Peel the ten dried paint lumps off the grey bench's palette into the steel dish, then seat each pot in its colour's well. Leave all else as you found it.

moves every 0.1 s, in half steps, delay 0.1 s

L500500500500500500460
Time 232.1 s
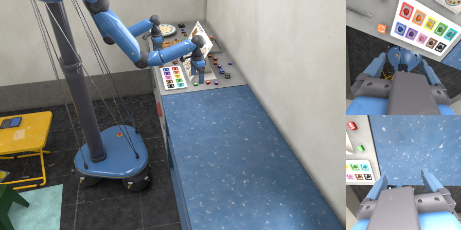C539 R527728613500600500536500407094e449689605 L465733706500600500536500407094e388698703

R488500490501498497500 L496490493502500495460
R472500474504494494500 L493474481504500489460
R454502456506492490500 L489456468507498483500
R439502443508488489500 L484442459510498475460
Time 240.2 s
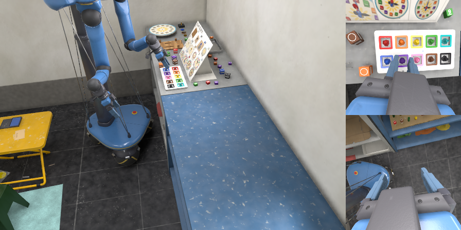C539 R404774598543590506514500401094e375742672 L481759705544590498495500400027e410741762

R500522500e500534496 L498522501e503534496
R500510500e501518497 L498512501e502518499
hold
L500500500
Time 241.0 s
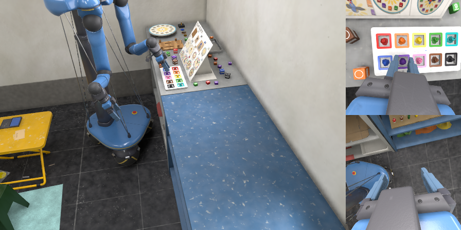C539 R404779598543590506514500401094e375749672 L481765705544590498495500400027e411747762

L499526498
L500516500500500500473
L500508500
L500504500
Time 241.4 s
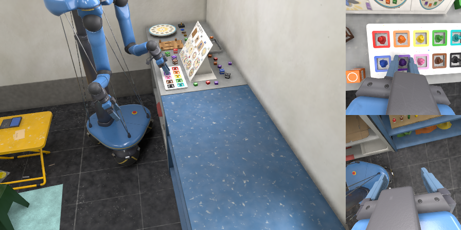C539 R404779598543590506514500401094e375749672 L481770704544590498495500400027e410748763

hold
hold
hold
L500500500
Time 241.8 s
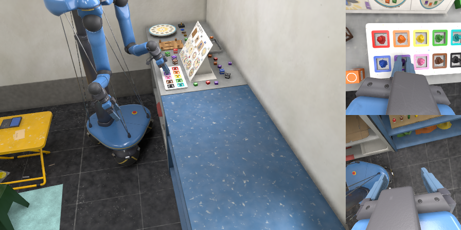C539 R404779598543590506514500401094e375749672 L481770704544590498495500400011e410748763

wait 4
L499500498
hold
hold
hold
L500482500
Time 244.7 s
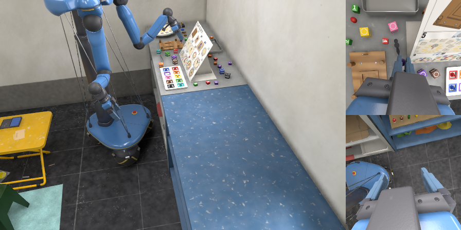C539 R404779598543590506514500401094e375749672 L511746790544590497494499400011e426745779

L584514553
L591522536
L596528520
L597532508
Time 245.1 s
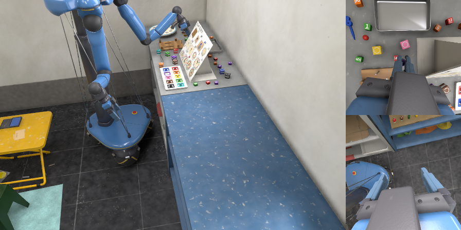C539 R404779598543590506514500401094e375749672 L529749803543590497495499400011e439740785

L597536502
L598538499
L595538498
L579548497
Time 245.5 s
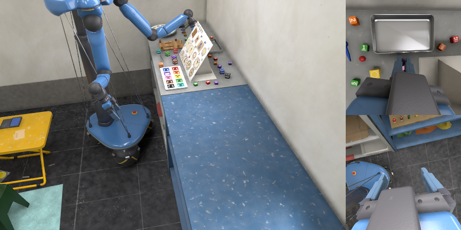C539 R404779598543590506514500401094e375749672 L550757805543590497495499400011e453732787

L559558498
L531554496
L511540495
L500522496
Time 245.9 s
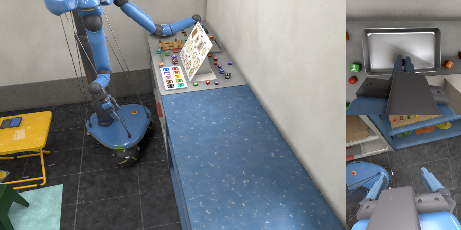C539 R404779598543590506514500401094e375749672 L563768806544590497495499400011e461725788

hold
hold
hold
L501502497501500502512
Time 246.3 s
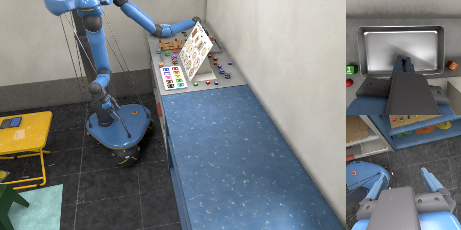C539 R404779598543590506514500401094e375749672 L563771805544590498495500400011e460726788

R500500500
hold
hold
L498496501
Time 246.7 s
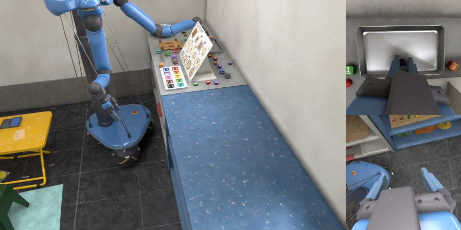C539 R404779598543590506514500401094e375749672 L564771805543590498495500400023e461725788

L496476500
L487454500500500500504
L453448499499500503500
L419454497
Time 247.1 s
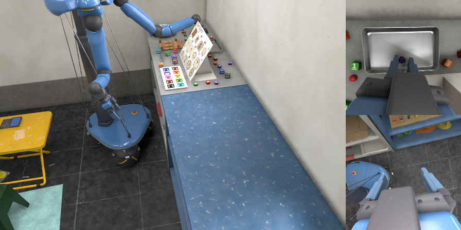C539 R404779598543590506514500401094e375749672 L561764805543590498495500400027e460726788

L403462496499500503500
L398466496
L398468496501500502500
L399468494
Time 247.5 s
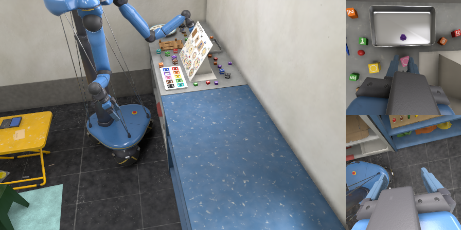C539 R404779598543590506514500401094e375749672 L539756804542591498495500400027e447735786

L398470487502500499500
L399472480501500497500
L405478464501500497500
L413484445501500497500
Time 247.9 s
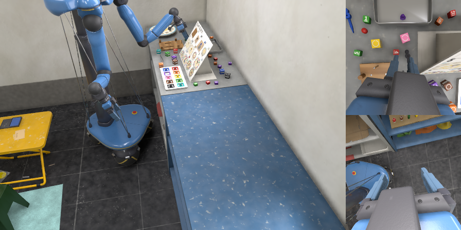C539 R404779598543590506514500401094e375749672 L517749800544590499495501400027e432743783

L428496426
L444506412
L462514403497500504500
L474520397496500506500
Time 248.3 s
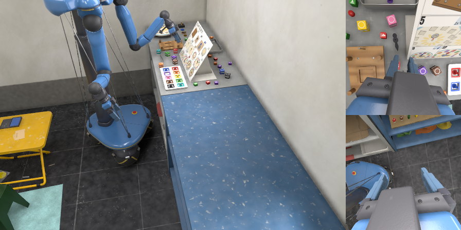C539 R404779598543590506514500401094e375749672 L502749783545590499495502400027e417747776

L484524394497502508500
L488526394498502510500
L489526396498500510500
L489526396498500510500
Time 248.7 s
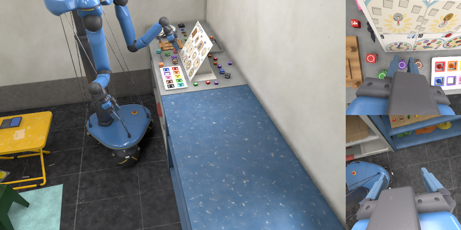C539 R404779598543590506514500401094e375749672 L499754759539592498495500400027e413748772

L489526396500500509500
L489526396500502509500
L489524396499502507500
L491524400500500504500
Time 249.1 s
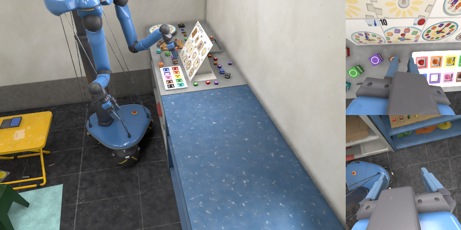C539 R404779598543590506514500401094e375749672 L497760736532595498495500400027e416747767

L494526420499500503500
L495526444
L498516472
hold
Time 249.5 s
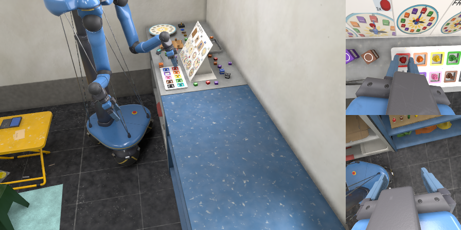C539 R404779598543590506514500401094e375749672 L495766720531595499495500400027e419746762

L500500500
hold
L500502500
L501512502
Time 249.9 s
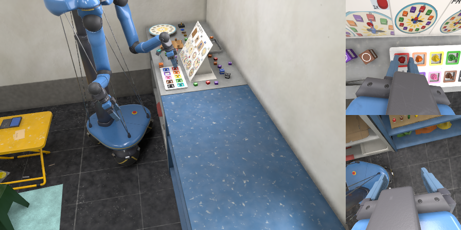C539 R404779598543590506514500401094e375749672 L495766720531595498495500400027e419746762

L499522503
L499520503
L500512500500500500473
L500506500
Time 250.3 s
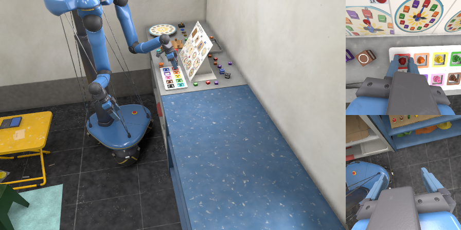C539 R404779598543590506514500401094e375749672 L495770721531595498495500400027e417747763

L500504500
hold
hold
hold
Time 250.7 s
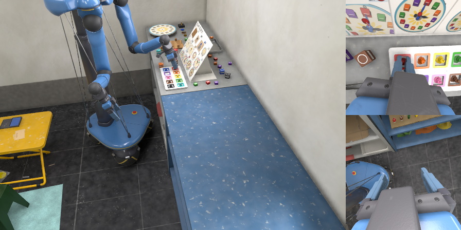C539 R404779598543590506514500401094e375749672 L495771721531595498495500400011e417747763

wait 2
L500482500498500496500
L502462504496500493500
L504442518495500489500
L508430539494500487500
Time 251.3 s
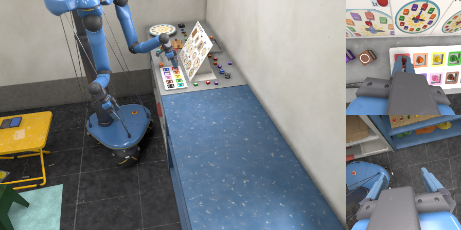C539 R404779598543590506514500401094e375749672 L495767721533594497495499400011e417747763

L511438564495500489500
L512454583497500490500
L511470595500500491500
L512478601502498490500
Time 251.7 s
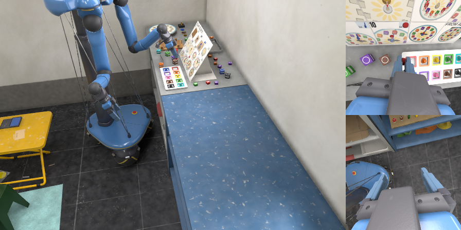C539 R404779598543590506514500401094e375749672 L498753734541591493494495400011e416747767

L513482600505498491500
L512484599505500493500
L512484601505498493500
L514484602506498495500
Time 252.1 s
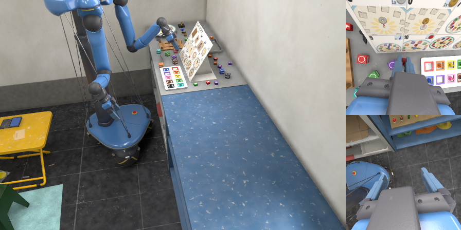C539 R404779598543590506514500401094e375749672 L500749756547588495494497400011e412748772

L520484599507500496500
L526488599506498499500
L538492595507498501500
L550496589
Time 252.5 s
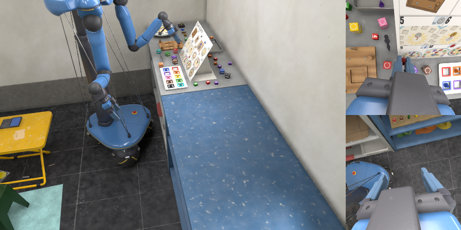C539 R404779598543590506514500401094e375749672 L504746779550587499495501400011e415748775

L561502579504500505500
L571506568504498507500
L581510556501498506500
L587514546501500506500
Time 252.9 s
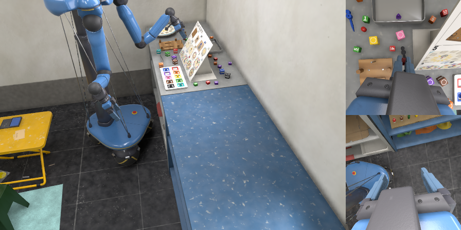C539 R404779598543590506514500401094e375749672 L517746797547589501495504400011e430744781

L591518536500500509500
L594520528498500510500
L595520525496500511500
L592522524497500512500
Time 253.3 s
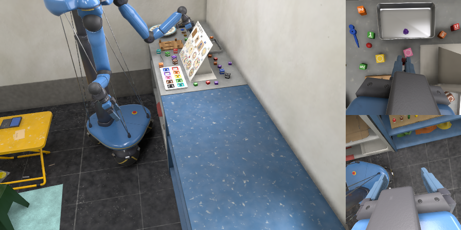C539 R404779598543590506514500401094e375749672 L537750806540592500495503400011e447736787

L588530521497500512500
L582540518498500510500
L562558514
L539570508501500502500
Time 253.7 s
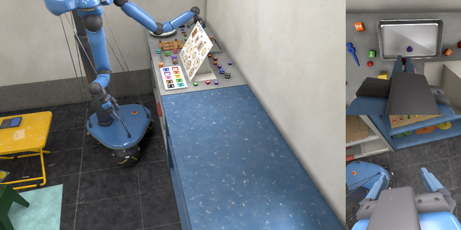C539 R404779598543590506514500401094e375749672 L556757812531595498494500400011e464721792

L521562501
L507544496
L500524496
hold
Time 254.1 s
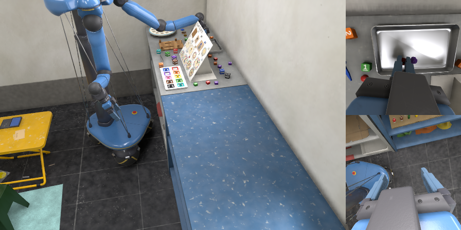C539 R404779598543590506514500401094e375749672 L562770813530595498494500400011e467717793

hold
L500500500
L500500500500500500512
hold
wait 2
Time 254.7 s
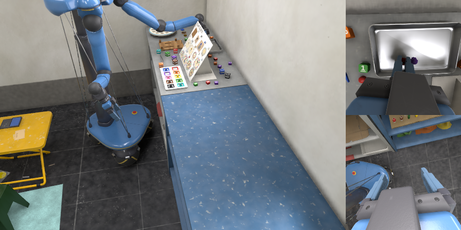C539 R404779598543590506514500401094e375749672 L562771813531595498494500400011e467718792

hold
hold
L500498500
L495478498
